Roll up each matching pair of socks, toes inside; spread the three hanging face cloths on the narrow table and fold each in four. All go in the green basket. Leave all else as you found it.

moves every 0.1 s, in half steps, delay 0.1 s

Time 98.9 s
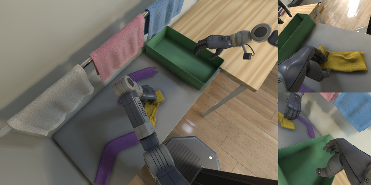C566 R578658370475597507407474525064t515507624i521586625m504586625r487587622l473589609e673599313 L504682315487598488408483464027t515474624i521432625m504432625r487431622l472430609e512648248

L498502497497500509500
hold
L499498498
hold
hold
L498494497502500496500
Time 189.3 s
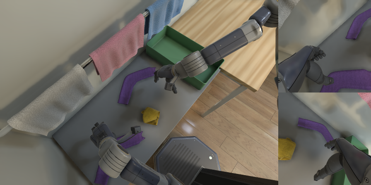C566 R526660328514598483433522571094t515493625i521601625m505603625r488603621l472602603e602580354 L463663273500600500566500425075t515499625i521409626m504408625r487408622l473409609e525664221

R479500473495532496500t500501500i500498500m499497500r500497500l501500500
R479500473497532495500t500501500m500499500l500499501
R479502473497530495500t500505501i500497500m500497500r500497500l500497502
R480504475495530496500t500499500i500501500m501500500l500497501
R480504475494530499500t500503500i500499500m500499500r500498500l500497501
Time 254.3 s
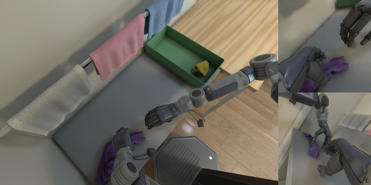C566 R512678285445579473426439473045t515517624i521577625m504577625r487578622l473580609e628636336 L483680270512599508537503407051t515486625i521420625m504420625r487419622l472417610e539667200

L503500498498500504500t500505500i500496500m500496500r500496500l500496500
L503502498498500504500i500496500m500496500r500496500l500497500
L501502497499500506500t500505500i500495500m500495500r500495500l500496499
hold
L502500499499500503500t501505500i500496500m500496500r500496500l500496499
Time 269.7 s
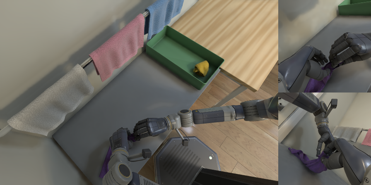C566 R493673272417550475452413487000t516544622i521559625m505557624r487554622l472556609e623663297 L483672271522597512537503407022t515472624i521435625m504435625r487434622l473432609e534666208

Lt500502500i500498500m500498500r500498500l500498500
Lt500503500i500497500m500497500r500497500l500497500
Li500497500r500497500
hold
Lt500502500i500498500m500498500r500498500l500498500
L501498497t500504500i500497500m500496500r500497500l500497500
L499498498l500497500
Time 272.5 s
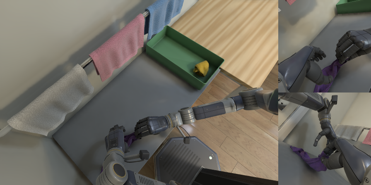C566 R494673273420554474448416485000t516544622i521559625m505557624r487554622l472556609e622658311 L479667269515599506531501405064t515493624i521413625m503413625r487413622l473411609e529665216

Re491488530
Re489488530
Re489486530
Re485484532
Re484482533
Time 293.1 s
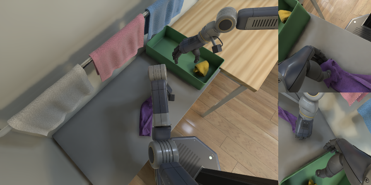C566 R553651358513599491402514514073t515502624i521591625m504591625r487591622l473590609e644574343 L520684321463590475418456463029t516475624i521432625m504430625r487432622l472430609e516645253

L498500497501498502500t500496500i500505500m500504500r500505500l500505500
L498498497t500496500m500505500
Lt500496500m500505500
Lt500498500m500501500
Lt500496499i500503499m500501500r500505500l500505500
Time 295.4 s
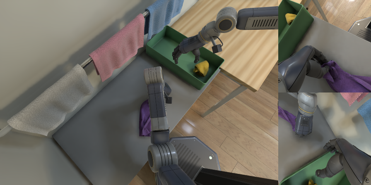C566 R553651358513599491402514514073t515502624i521591625m504591625r487591622l473590609e644574343 L520682321474595484415469457003t516461623i521444625m504442625r487447622l472445609e515648249

L497486495520498479500i499507498m500502499
L498486494520496479500
L495488493520496479500
L495488493520498479500
L495490493520498479500
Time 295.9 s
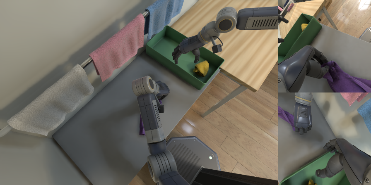C566 R553651358513599491402514514073t515502624i521591625m504591625r487591622l473590609e644574343 L519679320491600500413493452003t516461623i521443625m504442624r487447622l472446609e515654241

L495490493520496479500
L494490492520496479500
L493492490520496479500
L493494490520496479500
L493494490520496479500
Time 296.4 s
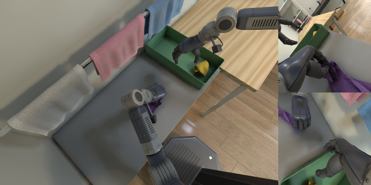C566 R553651358513599491402514514073t515502624i521591625m504591625r487591622l473590609e644574343 L519677319513597522416522450003t516461622i521443626m504442624r487447622l472446609e517658233

L493494490520496479500
L492494491520496479500
L493496490519496482500
L493496490521498481500
L493496490521496481500
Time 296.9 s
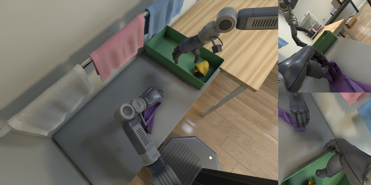C566 R553651358513599491402514514073t515502624i521591625m504591625r487591622l473590609e644574343 L517675318527588539423544453002t515460622i521443626m504442624r487447622l472446609e520661227

L492498488521496481500t501493498
L492498488521496481500
L492498488521496481500
L493498490520496484500r500501500
L493500490517498486500l500501500
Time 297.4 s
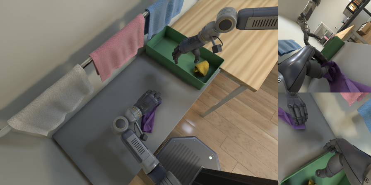C566 R553651358513599491402514514073t515502624i521591625m504591625r487591622l473590609e644574343 L516674316540572557435566462002t515460622i521443626m504442624r487447622l472446609e523663222

L494500492514498488500i499508497
L495500493509498492500
L499500496504500495500t501493498
hold
hold
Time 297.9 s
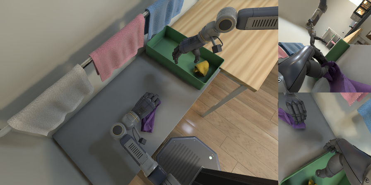C566 R553651358513599491402514514073t515502624i521591625m504591625r487591622l473590609e644574343 L515674316545563563441574467002t515460623i520443626m504442624r487448622l472446609e524664221

Lm500503499
hold
hold
Lt501492497
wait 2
L499498496502498499500
L497500492
L495502489503498498500
L494502487503496498500
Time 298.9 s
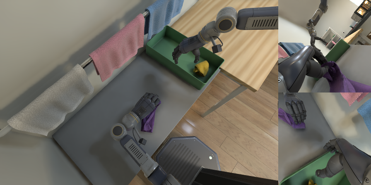C566 R553651358513599491402514514073t515502624i521591625m504591625r487591622l473590609e644574343 L514674315545562564442575467002t515460622i520443626m504443625r487448622l472446609e524664220

L493502486505494497500
L492504481505494497500
L492506481503494498500
L490506482502494499500
L491508484502494499500
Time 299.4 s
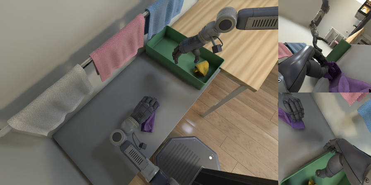C566 R553651358513599491402514514073t515502624i521591625m504591625r487591622l473590609e644574343 L512675311542559569446577467002t515460622i520443626m504443625r487448622l472446609e527665216

L491508484500494500500
L491510484498494501500
L493510486495496503500
L494510485493496505500
L495512486492496506500
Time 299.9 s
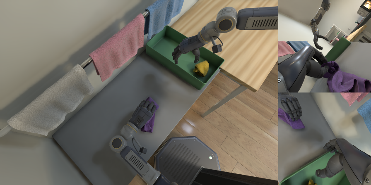C566 R553651358513599491402514514073t515502624i521591625m504591625r487591622l473590609e644574343 L510678308538561569446576462002t515460622i520443626m504443625r487448622l472447609e529666213

L496512491492496506500
L495510493492498506500
L498510494492500506500
L501506497493500505500
hold
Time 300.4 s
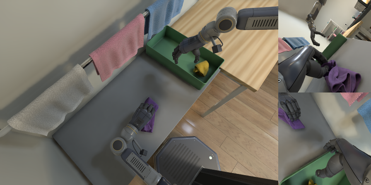C566 R553651358513599491402514514073t515502624i521591625m504591625r487591622l473590609e644574343 L509682306533568565444570455002t515460622i520443625m504443625r487448622l472447609e530666212

L501500497498500501500
hold
hold
L501498497497498499500
L501498497492498498500t502493498
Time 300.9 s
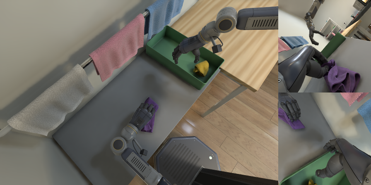C566 R553651358513599491402514514073t515502624i521591625m504591625r487591622l473590609e644574343 L509682306532570564443568454002t515460623i520443625m504443625r487448622l472447609e530666212

L501498497487496499500
L498498497483494500500t501494499i500507498m501502500
L499496496477494499500t501497499i500505499m501501500r500498500l500498500
L501496497474494498500t501503500i500499499m500497500r500493500l500494500
L499496498474494498500t500507501i500495500m500495500r500490500l500493500
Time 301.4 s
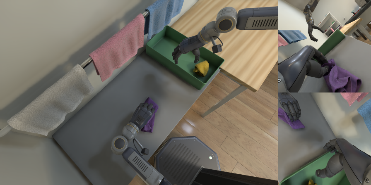C566 R553651358513599491402514514073t515502624i521591625m504591625r487591622l473590609e644574343 L508682305531579553447560440003t515461623i521444626m504443625r487447622l472446609e529666212

L498496497474492498500l500492500
L498496497473492499500t500509501i500492500m500495500r500492500l500493500
L498496497474494501500t500505501i500495500l500493500
L498494497477496506500t500506500i500494500m500495500r500495500l500493500
L499496496480500509500i500497500r500497500
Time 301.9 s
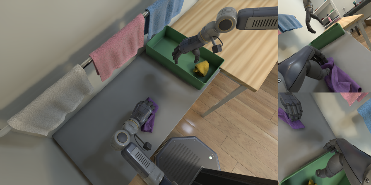C566 R553651358513599491402514514073t515502624i521591625m504591625r487591622l473590609e644574343 L508681304527591531451541423021t515472625i521435625m504435625r487434622l472433609e527665215

L498496494482500512500t500505500i500496500m500495501r500495500l500495500
L498496494480500514500
L498496494480502514500t500505500i500495500m500495500r500495500l500495500
L498496497482502512500l500497500
L499496498482502512500t501505500i500495500m500495500r500495500l500495500
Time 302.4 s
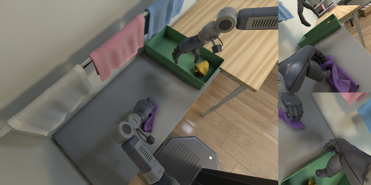C566 R553651358513599491402514514073t515502624i521591625m504591625r487591622l473590609e644574343 L507681302517597515447522418033t514477624i521429625m504429625r487429622l472427609e524664219

L499496496480502514500m500497500r500497500
L501494497482502512500t500505500i500495500m500495500r500495500l500495500
L501492497485502510500t500503500i500497500m500497500r500497500
L499490498488502508500t500505500i500495500m500495500r500495500l500495500
L499486498488502508500i500497500m500497500r500497500
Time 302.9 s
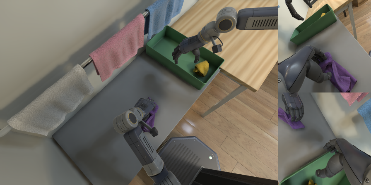C566 R553651358513599491402514514073t515502624i521591625m504591625r487591622l473590609e644574343 L506680301507600498445502417045t515483624i521423625m504423625r487423622l472420609e521662225

L502482499490502507500t500505500i500495500m500495500r500495500l500495500
L502482499490502507500i500497500m500497500r500497500l500497500
L501484502488504508500t500504500i500496500m500496500r500496500l500496500
L501486504490506510500t500503500i500497500m500497500r500497500
L505488511490506510500t500503500i500497500m500497500r500497500l501498500
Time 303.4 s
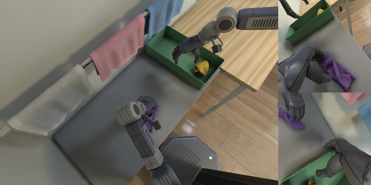C566 R553651358513599491402514514073t515502624i521591625m504591625r487591622l473590609e644574343 L506675302499599487443489419057t515489624i521417625m504417625r487417622l472414609e518659231

L510488518488506508500t500503500i500497500m500497500r500497500l501498500
L511488524488506508500
L510492525491506508500t500502500m500498500r500498500
L508494519493504507500i500499500
L506494513495502503500
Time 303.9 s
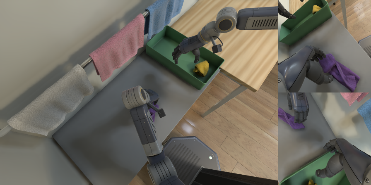C566 R553651358513599491402514514073t515502624i521591625m504591625r487591622l473590609e644574343 L508673308490597477439476424064t515492624i521414625m504413625r487413622l473411609e515654239

L503498505498502501500
hold
L501500497
L501498497
L502498499t500501500i500499500m500499500r500499500l500499500
L504500502498500504500
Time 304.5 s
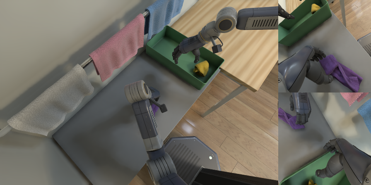C566 R553651358513599491402514514073t515502624i521591625m504591625r487591622l473590609e644574343 L509673309489596475439474425065t515493624i521413625m504413625r487413622l473411609e515654241

L506502508495502506500t500503500i500498500m500498500r500498500l500497499
L509506513490504510500i500498500m500498500
L512512518486504512500t500503500i500497500m500497500r500497500l500497499
L514520517483504514500
L512526514484506516500
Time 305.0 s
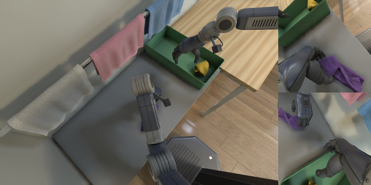C566 R553651358513599491402514514073t515502624i521591625m504591625r487591622l473590609e644574343 L511675313481592467440462430071t515496624i521410625m504410625r487410622l473408608e515649247

L507530507487504513500l500499500
L502528499491502508500t500499500r500501500l500501500
L499518496496500505500t500495500i500503500m500502500
L498510494t500497500m500503500r500503500l500502501
L498506494500498500500t500497500i500502500m500501500r500503500
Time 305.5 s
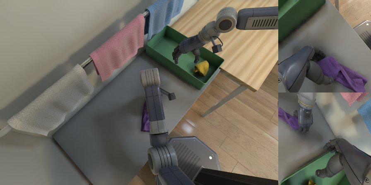C566 R553651358513599491402514514073t515502624i521591625m504591625r487591622l473590609e644574343 L511682314472586458442450436068t515494625i521411625m504410625r487410622l473412609e515648248

L498504494t500493500i500504500m500503500r500507500l499503500
L498502494500498500500t501500500i500501500m500501500
Lt500495500i500503500m500502500r500505500l500504500
L499500496500498500500t500491500i500506500m500504500r500504500l500503499
L499502496t500487499i500507500m500505500
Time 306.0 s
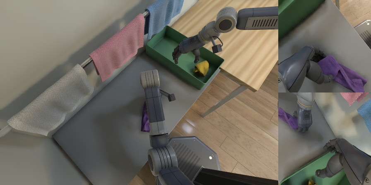C566 R553651358513599491402514514073t515502624i521591625m504591625r487591622l473590609e644574343 L511683313472586458443450435061t515490625i521415625m504413625r487417622l473416610e515649248

L499502496500498500500t501488499i500507500m500506500r500503500l500503500
L499500496t501490498i500508499m500507499r500506500l500505500
L499500496502498499500t500492498i500508499m500507499r500507500l500507500
L498500494t500493498i500507499m500507499r500507500l500507500
L498502494500498500500t500494500i500505500m500505500r500505500l500505500
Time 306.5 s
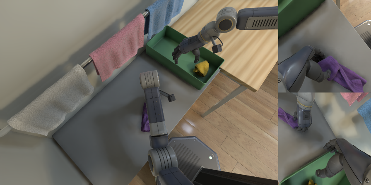C566 R553651358513599491402514514073t515502624i521591625m504591625r487591622l473590609e644574343 L511683312473587457444450434033t516473623i521427625m504423624r487425622l473424609e515650247

Lt500495500i500504500m500504500r500504500l500504500
L499502496500498500500t500496500i500504500m500504500r500504500l500504500
Lt500496499i500505499m500505500r500505500l500504500
L498500497500498500500t500496499r500505500l500504500
L498500497i500504500m500504500l500504500
